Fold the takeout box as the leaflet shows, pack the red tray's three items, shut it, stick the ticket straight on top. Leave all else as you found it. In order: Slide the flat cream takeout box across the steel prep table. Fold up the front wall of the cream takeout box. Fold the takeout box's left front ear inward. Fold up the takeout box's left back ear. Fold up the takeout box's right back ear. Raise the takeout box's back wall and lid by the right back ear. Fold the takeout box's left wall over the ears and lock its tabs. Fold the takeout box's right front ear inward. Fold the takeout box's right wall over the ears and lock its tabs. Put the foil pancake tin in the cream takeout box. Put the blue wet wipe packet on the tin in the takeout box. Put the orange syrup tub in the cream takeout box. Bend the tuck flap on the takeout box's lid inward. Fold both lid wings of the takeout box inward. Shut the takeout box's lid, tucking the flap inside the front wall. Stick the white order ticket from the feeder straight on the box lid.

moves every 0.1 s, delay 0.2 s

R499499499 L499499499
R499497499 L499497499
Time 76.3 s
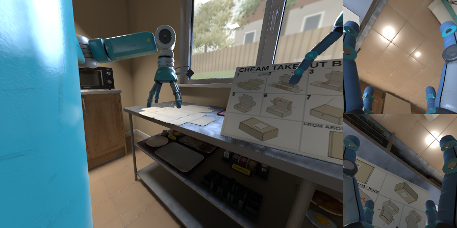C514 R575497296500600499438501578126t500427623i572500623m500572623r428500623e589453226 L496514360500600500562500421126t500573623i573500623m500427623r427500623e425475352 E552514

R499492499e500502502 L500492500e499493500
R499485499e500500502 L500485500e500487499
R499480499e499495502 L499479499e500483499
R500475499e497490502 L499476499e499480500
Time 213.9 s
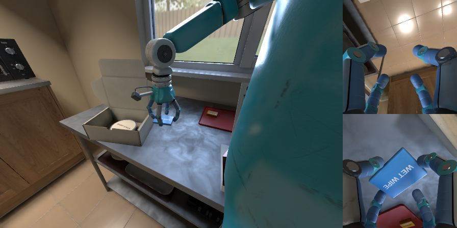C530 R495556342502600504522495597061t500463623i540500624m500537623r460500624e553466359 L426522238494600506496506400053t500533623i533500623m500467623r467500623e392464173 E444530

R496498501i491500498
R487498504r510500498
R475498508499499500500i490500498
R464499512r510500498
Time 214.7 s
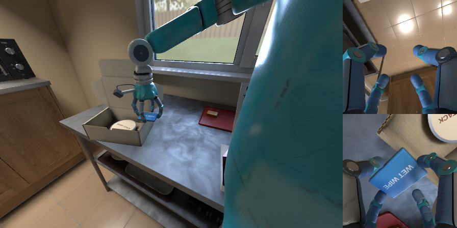C530 R477556348502600502520497598061t500463623i539500623m500537623r461500623e542470359 L426522238494600506496506400053t500533623i533500623m500467623r467500623e392464173 E444530

R454498516499498501500r512500497e460507490
R458499515499498501500i487500498
R467502512
R477506508r513500497
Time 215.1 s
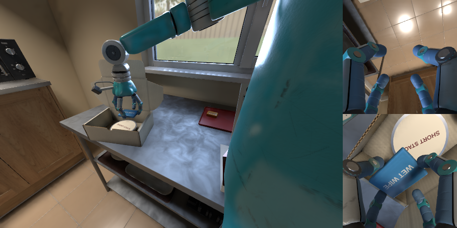C530 R456556355501600500518499598061t500463623i539500623m500537623r461500623e524474356 L426523238494600506496506400053t500533623i533500623m500467623r467500623e392464173 E444530

R486515504500500501500i486500497
R494525502
R499529501i485500497
R501527500r514500497
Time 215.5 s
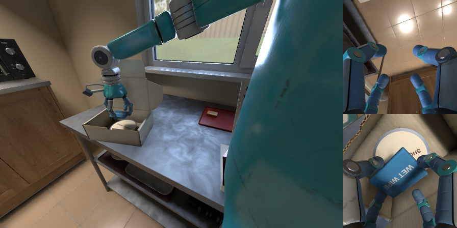C530 R446561358500600499517500599061t500463623i539500623m500537623r461500623e514480351 L426522238494600506496506400053t500533623i533500623m500467623r467500623e392464173 E444530

R501522500i485500497
R501518500i484500497
R501512499t500491500i493500498m500509500r505500499
Rt500490500i497500499m500511500r502500499
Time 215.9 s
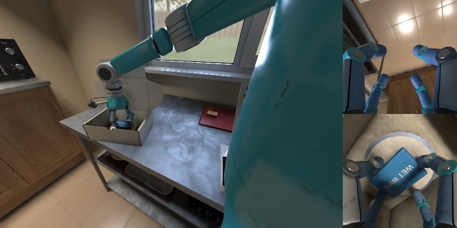C530 R446573359500600500517500599061t500463623i539500623m500537623r461500623e511488348 L426522238494600506496506400053t500533623i533500623m500467623r467500623e392464173 E444530

Ri498500499r500500499
R500498500i500500499r499500500
Ri501500500r499500500
Ri502500500r498500500
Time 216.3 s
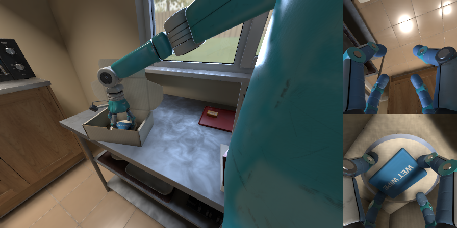C530 R446576358500600500517500599079t500453623i540500623m500546623r459500623e511490348 L426522238494600506496506400053t500533623i533500623m500467623r467500623e392464173 E444530

Ri503500500r497500500
Ri505500500r496500500
Ri506500500r495500500
hold
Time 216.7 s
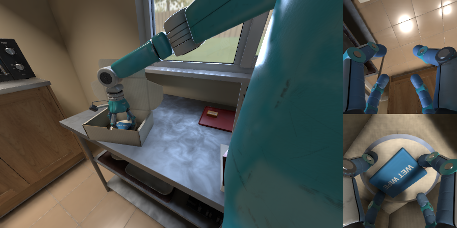C530 R446576359500600500517500599081t500453623i542500623m500547623r457500623e510490347 L426523238494600506496506400053t500533623i533500623m500467623r467500623e392464173 E444530

hold
hold
R501487499t500501500i498500500m500499500r502500500
R501475499t500505500i492500500m500493500r507500500
R501467500t500503499i496500500m500496500r504500500e505477508
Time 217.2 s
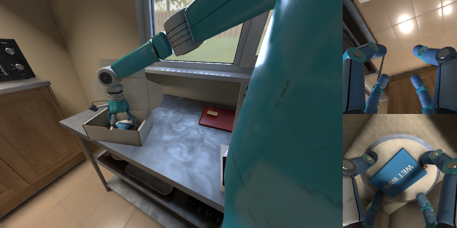C530 R446575358500600500517500599081t500453623i547500623m500547623r453500623e510490347 L426523238494600506496506400053t500533623i533500623m500467623r467500623e392464173 E444530

R502466499t500503500i496500500m500496500r504500500
R506469497t500507499i491500499m500491499r509500499
R513476495t500501500i498500500m500498500r502500500
R524483491500502500500t500505499i493500499m500492499r507500499
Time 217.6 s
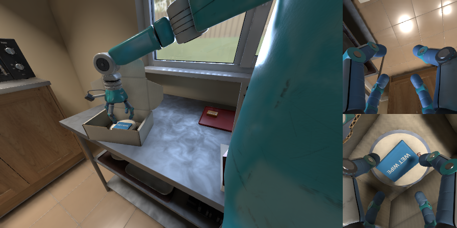C530 R446563358500600500517500599073t500456623i542500623m500543623r457500623e513481351 L426522238494600506496506400053t500533623i533500623m500467623r467500623e392464173 E444530

R536490485500504500500t500498501i504500501m500503501r497500501
R548495480500505500500
R556495478500506500500r495500501
R560495477500506500500t500499500e548484508
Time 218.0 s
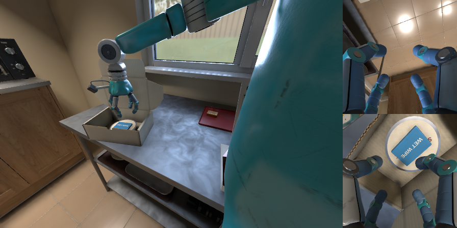C530 R456556354500600500520500598063t500461623i537500622m500537623r463500622e524475356 L426522238494600506496506400053t500533623i533500623m500467623r467500623e392464173 E444530

R562496479499506499500i502500500m500502500e548483504 Le500500500
R563497486499506499500i501500500e550485500
R564498496500506499500m500500499e555485496
R562500509500505500500e554483491
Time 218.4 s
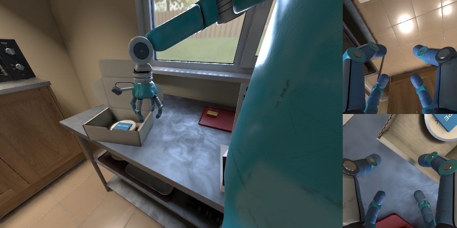C530 R482555345500600500529500596070t500458623i541500623m500541624r458500623e545468359 L426523238494600506496506400053t500533623i533500623m500467623r467500623e392465173 E444530

R560502521500505500500t500501500i499500500m500499500r501500500
R554504532499504500500
R549505539499504500500m500499500
R547505544500504499500t500505499i493500499m500493499r507500499
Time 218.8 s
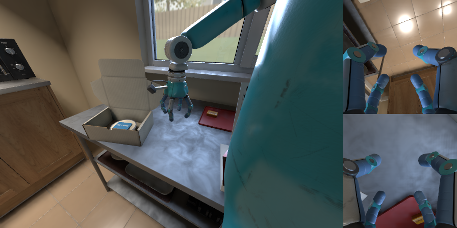C530 R509554348500600500538500593070t500458623i542500623m500541623r458500623e569461356 L426522238494600506496506400053t500533623i533500623m500467623r467500623e392464173 E444530

R545505546500503499500t500501500i499500500m500499500r501500500
R544506546500503500500t500505499i494500499m500494499r506500499
R544506546501504500500t500500501i501500500m500501500r499500500
R541505543501503500500t500499500
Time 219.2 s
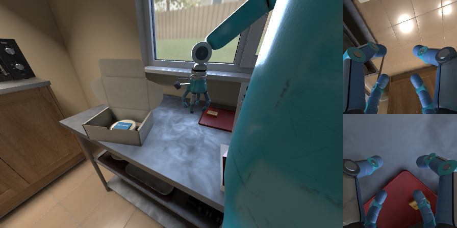C530 R530557367500600499543501590063t500461623i538500623m500538623r462500623e581456350 L426522238494600506496506400053t500533623i533500623m500467623r467500623e392464173 E444530

R536504537500503500500t500499500
R527503528
R518502518500501500500
R509500509
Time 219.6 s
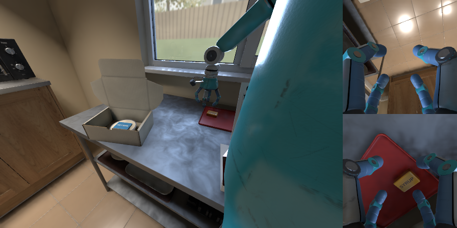C530 R548560386500600499548501588064t500461623i538500623m500538623r462500623e584456349 L426522238494600506496506400053t500533623i533500623m500467623r467500623e392464173 E444530

hold
R500499499
hold
hold
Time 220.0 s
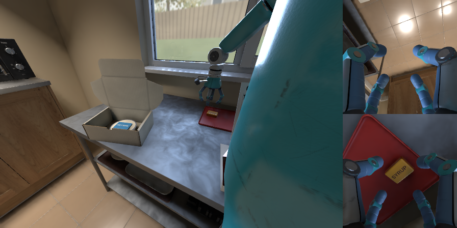C530 R553561391500600499549501587063t500461623i539500623m500538623r461500623e584457349 L426522238494600506496506400053t500533623i533500623m500467623r467500623e392464173 E444530

hold
R506507501
R513517503
R517524504
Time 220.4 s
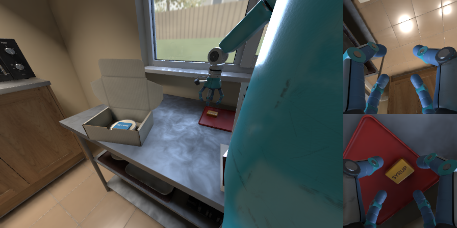C530 R553561391500600500549501587063t500461623i539500623m500538623r461500623e584457349 L426522238494600506496506400053t500533623i533500623m500467623r467500623e392464173 E444530

R517526504
R513524503e492515506
R507521502e490513506
R502519501
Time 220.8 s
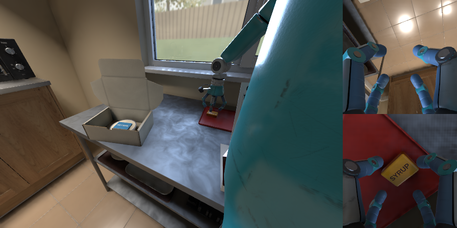C530 R559572392500600499549501587063t500461623i539500623m500538623r461500623e582463351 L426522238494600506496506400053t500533623i533500623m500467623r467500623e392464173 E444530

R501518500
R501510499
R500502499
hold
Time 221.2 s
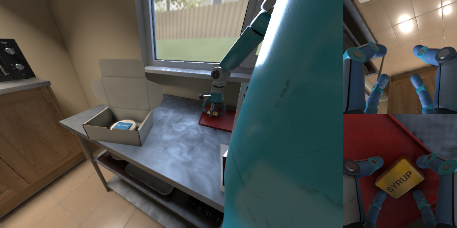C530 R561581393500600499549501587063t500461623i539500623m500538623r461500623e578469353 L426522238494600506496506400053t500533623i533500623m500467623r467500623e392464173 E444530

Rt500504500i496500500m500496500r504500500
Rt500512500i488500500m500489500r512500500
Rm500489500
Rt500502499i496500499m500496499r504500499
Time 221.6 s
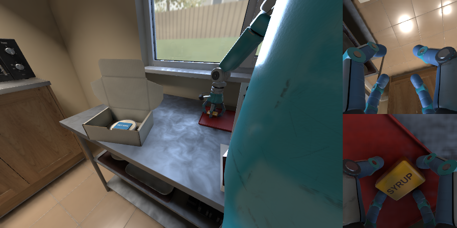C530 R561581393500600499549500587060t500464623i537500623m500537623r463500623e578469353 L426522238494600506496506400053t500533623i533500623m500467623r467500623e392464173 E444530

Rt500501498i492500497m500495498r509500497
Rt500504498i487500496m500492497r513500496
Rr513500496
Rt500503499
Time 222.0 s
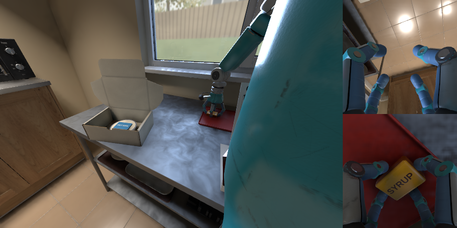C530 R560581393500600499549501587044t500471622i534500623m500528622r466500623e578469353 L426522238494600506496506400053t500533623i533500623m500467623r467500623e392464173 E444530

hold
hold
R500485498
R498472495
R492468490501499500500
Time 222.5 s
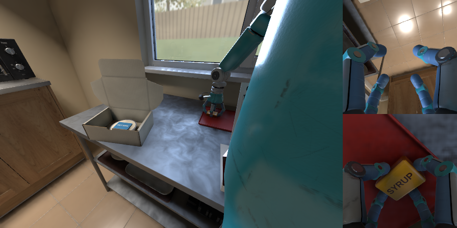C530 R560580393500600499549501587041t500473621i533500623m500527621r467500623e578469353 L426522238494600506496506400053t500533623i533500623m500467623r467500623e392464173 E444530

R484471482500498500500
R471478472500497500500
R461484462500495500500
R454487456500494500500
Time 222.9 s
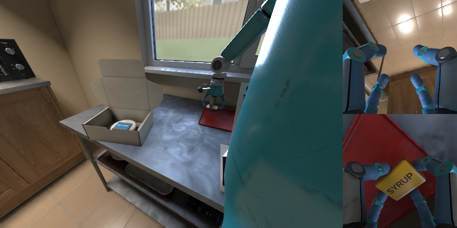C530 R555568387500600500547500588041t500473621i533500623m500527621r467500623e583460350 L426522238494600506496506400053t500533623i533500623m500467623r467500623e392464173 E444530

R452487454500495500500
R451488454499495500500
R452488454499494500500
R451488454500494500500
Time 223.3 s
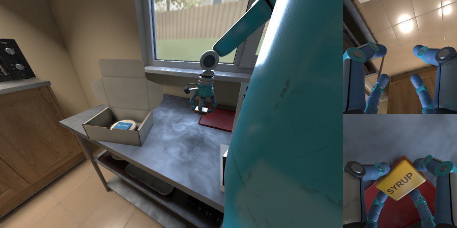C530 R535563368500600500539500592041t500473621i533500623m500527621r467500623e582457350 L426522238494600506496506400053t500533623i533500623m500467623r467500623e392464173 E444530

R449488456500494500500e468510514
R445488462500494501500e458511515
R441489471500494500500
R437492483499495500500
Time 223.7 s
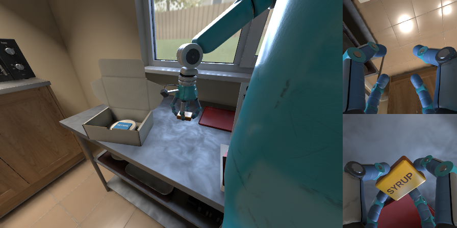C530 R512558348500600500530500595041t500473621i533500623m500527621r467500623e572460355 L426522238494600506496506400053t500533623i533500623m500467623r467500623e392464173 E444530

R434494494499496500500
R434496507500496501500
R436497517500497501500e446510497
R438499523500497500500
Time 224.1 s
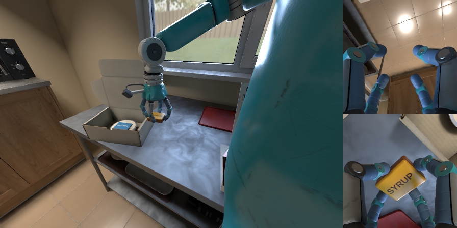C530 R484555343501600500523500597041t500473621i533500623m500527621r467500623e549467359 L426523238494600506496506400053t500533623i533500623m500467623r467500623e392465173 E444530

R440499525500497500500
R447501523500498501500
R458503519500498501500
R474511512
